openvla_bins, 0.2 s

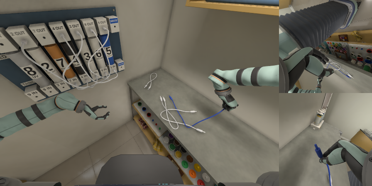R 493 83 535, 31 54 78, 36 69 -62, 0, tips 13 33 105, 13 46 106, 6 37 55. L -196 101 545, 71 -17 68, -42 -89 21, 25, tips 13 -20 105, 18 -58 105, 4 -59 105. Base. Head 0 46. Camera 1495, 0 -67 -74

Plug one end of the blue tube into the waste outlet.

130 130 123 127 132 133 0 128 130 127 129 126 126 128 128 127 128 128 128 128 128 128 80 128 128 128 128 128 128 128 128 128 128 128 128 128 128
